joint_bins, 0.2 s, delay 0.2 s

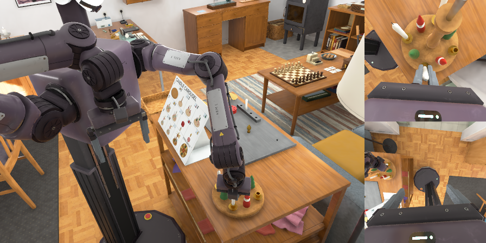R joints 163 47 -116 138 -76 54 -153, 292 -166 1241, 0 0 -100, -50 -87 0, 110. L joints 91 -1 -130 67 -68 14 84, 502 84 871, -7 26 -96, 97 26 0, 11. Torso joints 814. Base. Camera 690 -514 1651, -43 70 -57, 88 47 -9

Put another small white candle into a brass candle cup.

128 128 128 128 128 128 128 255 128 128 128 128 128 128 128 1 128 128 128 128
